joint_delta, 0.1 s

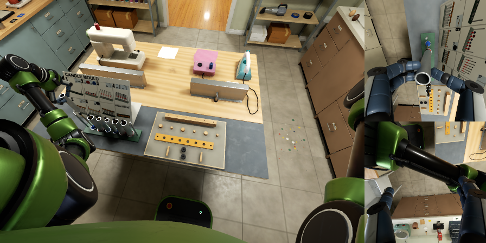R joints 29 79 128 20 115 -14, 234 -341 1588, 0 0 -100, 100 0 0, 126, tips 0 -75 146, 12 74 147, -12 74 147. L joints 53 37 85 32 -101 132, 481 663 1169, -7 0 -100, 99 -14 -7, 16, tips 0 16 129, 12 -16 131, -12 -17 131. Torso joints 779. Base. Head 10 59. Camera 101 14 1769, 51 9 -86, 18 -98 0

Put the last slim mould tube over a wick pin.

L503497493498510489485t500493497i500507496m500509495 B500500500 E500500
